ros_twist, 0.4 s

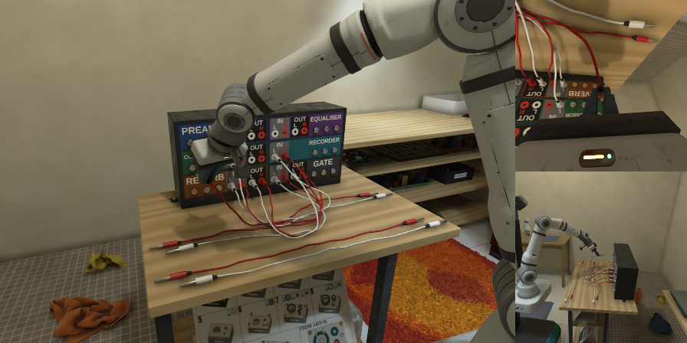R 557 397 143, 57 22 -79, -35 94 0, 12. Base. Camera -156 487 422, 90 -27 -35, -29 -96 -1

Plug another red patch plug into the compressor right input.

twist: {linear: {x: 0.070, y: -0.217, z: 0.004}, angular: {x: 0.01, y: -0.01, z: -0.37}}
gripper: {position: 0.000}
cmd_vel: {linear: {x: 0.000, y: 0.000}, angular: {z: 0.000}}
